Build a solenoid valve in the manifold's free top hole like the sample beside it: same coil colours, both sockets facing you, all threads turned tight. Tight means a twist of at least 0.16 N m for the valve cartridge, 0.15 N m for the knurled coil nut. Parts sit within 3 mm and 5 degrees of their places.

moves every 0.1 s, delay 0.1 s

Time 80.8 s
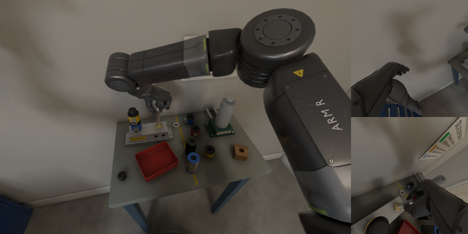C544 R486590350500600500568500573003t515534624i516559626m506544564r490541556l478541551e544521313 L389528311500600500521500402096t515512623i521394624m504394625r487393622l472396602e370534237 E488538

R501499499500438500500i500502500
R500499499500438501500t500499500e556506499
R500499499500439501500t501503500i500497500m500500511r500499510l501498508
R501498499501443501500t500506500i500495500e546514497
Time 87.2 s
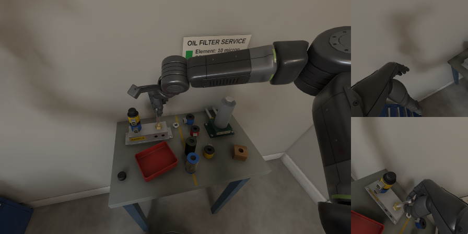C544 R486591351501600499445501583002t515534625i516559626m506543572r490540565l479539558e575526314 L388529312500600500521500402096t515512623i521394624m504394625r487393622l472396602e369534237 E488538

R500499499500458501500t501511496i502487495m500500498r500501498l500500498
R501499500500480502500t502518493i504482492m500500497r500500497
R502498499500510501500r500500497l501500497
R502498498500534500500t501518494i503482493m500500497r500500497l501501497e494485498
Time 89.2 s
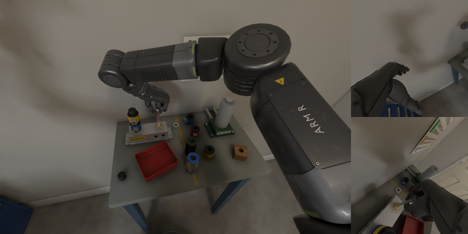C544 R486591350500600500590500545001t515535624i518557626m507545563r490543556l478542551e536526314 L388528311500600500521500402096t515512623i521394624m504394625r487393622l472396602e369534237 E488538

R501498499500476500500t498501500i502499500
R501498499500459500500t498499500i502500500
R502498499500447500500t497498500i501500500e541488502
R502499499500441500500t498498500i500501500
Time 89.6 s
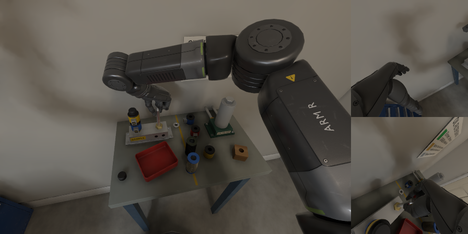C544 R486591351500600500567500574003t516534625i518559626m507545563r490543556l478542551e547523315 L388529311500600500521500402096t515512623i521394624m504394625r487393622l472396602e370534237 E488538

R502499499500439501500t499497500i500502500e555496500
R501501499500439501500t499497500i500503500
R501500499500439501500t500498500e556511498
R501498499500441501500t501506500i499492499m500499511r500497510l501497509
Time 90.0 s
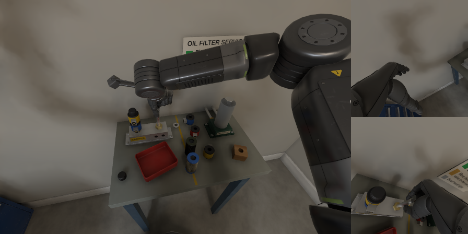C544 R486591351500600500502500600007t514531625i518561626m507545563r490543556l478542551e562523315 L388529312500600500521500402096t515512623i521394624m504394625r487393622l472396602e369534237 E488538

R502498499500446501500i499492499e537509495
R501499500500452501500i499492499
R501499500500456501500t500502499i500494498
R501500500500458501500t500509497i502488496m500500499r501500500l500500499
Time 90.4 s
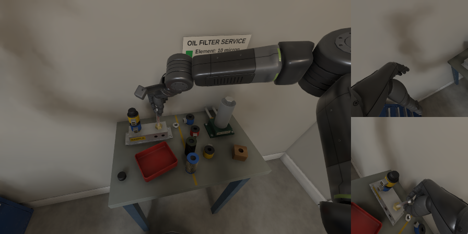C544 R486590350501600500434500575002t515534625i516559627m507543573r490540565l479539559e577527314 L388529311500600500521500402096t515512623i521394624m504394625r487393622l472396602e369534237 E488538

R502500500500473501500t500515494i503483493m500500497r500500497l501500497e506509501
R502500500500502501500t500519493i504480492
R502499500500527500500i503481492m500500497r500500497l501501497
R501499499500541500500m500500497r500500497l501501497
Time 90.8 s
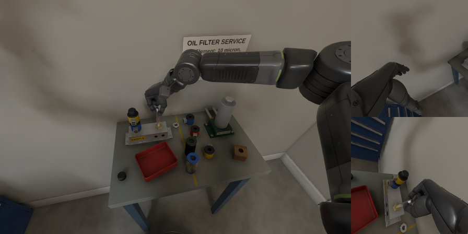C544 R485591350500600500412500548000t516535624i518557626m507544571r490540563l479539557e580530313 L388529311500600500521500402096t515512623i521394624m504394625r487393622l472396602e369534237 E488538

R501499500500543500500t501517494m500500497
R502499501500547500500t504515495i501483493m500500497r500500497l500500498e470479499
R503499501500553500500t506517494i503482493m500500497r500501497l500500498
R503499501500559500500m500500497l500500498e449483500
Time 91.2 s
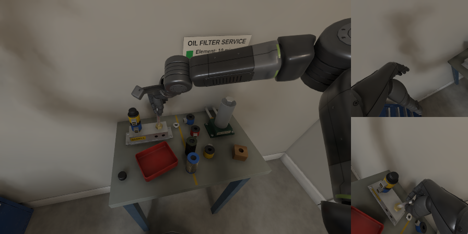C544 R485591350500600500452500588000t512535624i516556626m507544568r490540560l479540554e573521313 L388529312500600500521500402096t515512623i521394624m504394625r487393622l472396602e369534237 E488538

R503499500500562500500t505516495i503484494m500500497r500501498l500501498
R502499500500562500500t504511497i498490496m500500497r500501498e440494498
R502499499500562499500t505509497i497493497m500501498
R503498499500559499500r499501499l500501499
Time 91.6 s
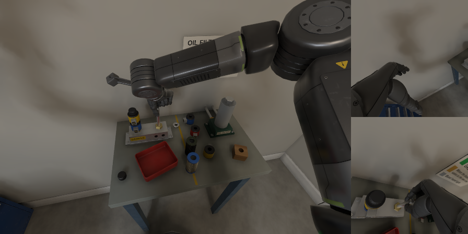C544 R486591351499600500531500595000t513535624i519555626m507544564r490541557l479541552e553517313 L388529311500600500521500402096t515512623i521394624m504394625r487393622l472396602e369534237 E488538

R503499498499554499500t504511497i500491497r499501499
R503498497499537500500t501506498i500494498r500501500
R502498497500501500500t499501500i501499500r501500500l500499500e496499499
R502499497500469500500t498499500i501500500l500499501e520488499
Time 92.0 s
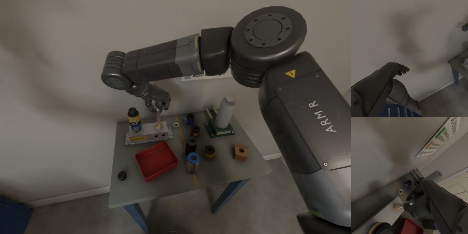C545 R486590351500600500585500553000t516535624i516556626m507545563r490542556l478541551e537521312 L389529311500600500521500402096t515512623i521394624m504394625r487393622l472396602e370534237 E488538

R502499497500448500500t498498500i501501500r500499500
R502499498499441500500t498498500i500502500
R501499499499438501500t499498500e555496502
R500499499499437501500t499497500i499503499
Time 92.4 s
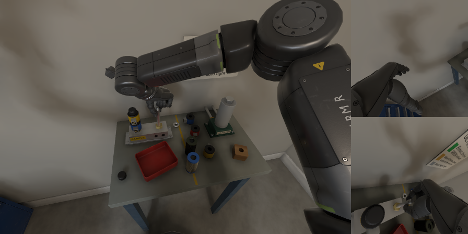C544 R486590351500600500545500589005t515532624i517559626m507545563r490542557l478541552e549517313 L389528311500600500521500402096t515512623i521394624m504394625r487393622l472396602e370534237 E488538

R500499498500437501500t500497500e556509500
R500499498501439501500t501506500i500493500m500499511r500499509l501499508
R501499499501445501500i500495500e540511497
R501498499500451501500i500493500l501499506
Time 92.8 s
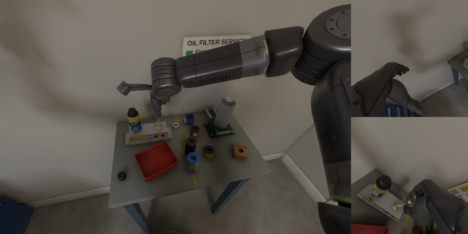C544 R486591351501600499465501594007t514530625i516561626m507544565r490541558l478540553e570520313 L388529312500600500521500402096t515512623i521394624m504394625r487393622l472396602e369534237 E488538

R501498499500455501500t500502499i501492498
R500498498500457502500t500509497i502486496l500500499
R501498498501468502500t500515495i503480493m500500497r500500497l500500497e514531506 Le500500500
R501498499501496502500t500519493i504477491l501500497
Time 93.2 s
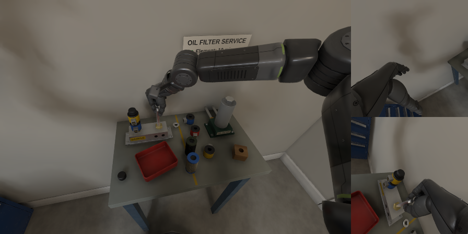C544 R486591350501600499417501556002t516534625i516558627m507544574r490540565l479539559e579527313 L388529311500600500521500402096t515512623i521394624m504394625r487393622l472396602e369534237 E488538

R501498499500523501500m500500497
R501498498500539500500m500500497r500500497l501501498
R501498498500543500500m500500497l500500498
R501498499500546500500t503518494m500500497r500500497l500500498
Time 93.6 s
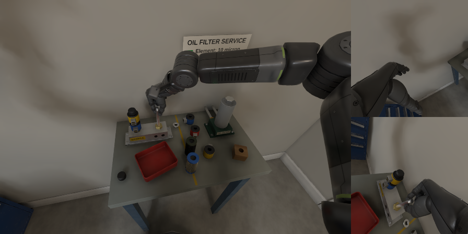C544 R486591350500600500427500568000t514535624i518556627m507544570r490540562l479539556e578526313 L388528311500600500521500402096t515512623i521394624m504394625r487393622l472396602e369534236 E488538

R501498499500552500500t505517494m500500497r500500497l500500498e461482501
R502498499500558500500
R502498499501561499500t508518494m500500497r500501497l500501498e443487500
R502498499500562499500
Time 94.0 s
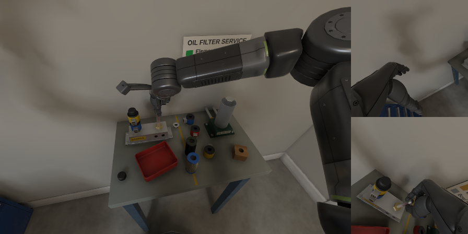C544 R486591350499600499487501599000t510535624i519556627m507544566r491540559l479540553e565519313 L388529311500600500521500402096t515512623i521394624m504394625r487393622l472396602e369534237 E488538

R501497499500562499500t509518494m500501497r499501498l500501498e440501498
R501498499500560500500
R501497498500555500500t510518494r499501499l500501499
R501497498500545500500e463513498
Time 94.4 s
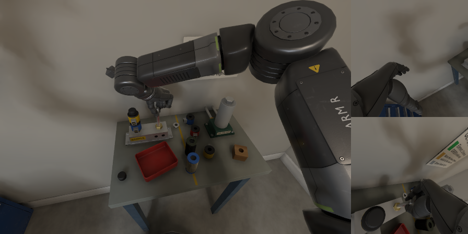C544 R486591351499600500564500577000t511535624i519555627m507545563r490541556l478541551e544519313 L388529311500600500521500402096t515512623i521394624m504394625r487393622l472396602e369534237 E488538

R500497498500526500500t511518494r500502499
R500497498500510500500
hold
hold
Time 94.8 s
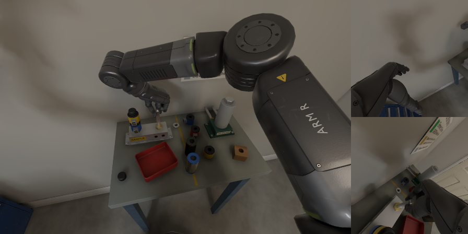C544 R486591350500600500590500544000t512535624i519556627m507545563r490543556l478542551e535523312 L388529311500600500521500402096t515512623i521394624m504394625r487393622l472396602e369534236 E488538

R500498499500481500500t509517494i501480492
R500498499500463500500t504508498i500491497
R500497499500448501500t499500500i501500500e538485501
R500498499499442501500t498499500i500501500
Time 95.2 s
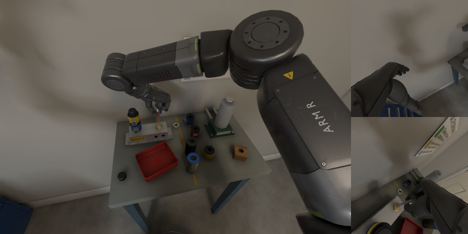C544 R486591350500600500578499562001t514534624i518556627m507545563r490543555l478542551e539521313 L388529311500600500521500402096t515512623i521394624m504394625r487393622l472396602e369534237 E488538

R501498500500439500500t498498500e552493501
R501499499500439500500t499497500i500501500
R501499499500439501500t500496499i501503499e555507500
R502500498500439501500t502505500i498498499m500499512r500497511l501498509
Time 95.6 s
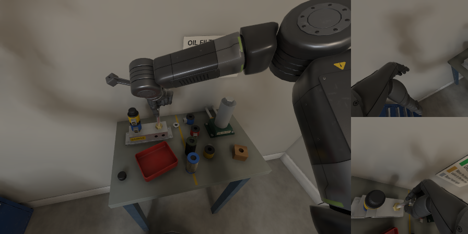C544 R486590351500600500510500599005t513532625i518558627m507545563r490543555l478542551e558518313 L388529311500600500521500402096t515512623i521394624m504394625r487393622l472396602e369534237 E488538

R502499499500445501500i498495499e542511497
R502499500500452501500i498497499
R501499500500456501500t501502499i500494498
R501500500500457501500t501509497i502488496m500500499r500500499l500500499
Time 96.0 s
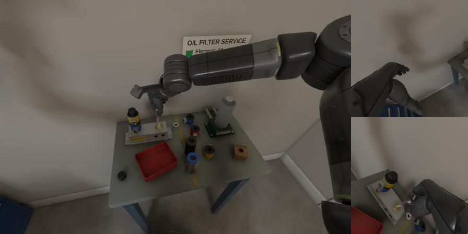C544 R485590350501600500440501580002t514534625i516559627m507544574r490540566l479539559e575522312 L388529311500600500521500402096t515512623i521394624m504394625r487393622l472396602e369534237 E488538

R501499500500462501500t501515495i503482494m500500497r500500497l500500497e514533506
R502499500500487501500t500519493i503480492
R502499500500517500500m500500497r500500497l501500497
R502499500500538500500t499519493m500500497r500500497
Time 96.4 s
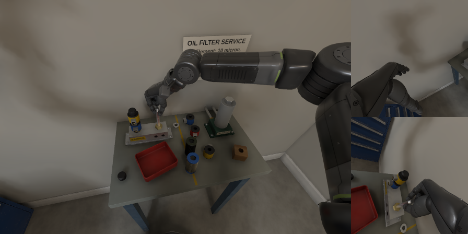C544 R485591350500600500411500546000t516534625i516556626m507544572r490540564l479540557e581532314 L388529312500600500521500402096t515512623i521394624m504394625r487393622l472396602e369534237 E488538

R503499501500544500500m500500497l501501498
R503499501501545500500t501516495i503484494m500500497r500500497l500500498
R503499501500551499500t503517494i503482493m500500497l500500498e464481501
R503499501500557499500t504518494i503481493m500500497r500501497l500500498
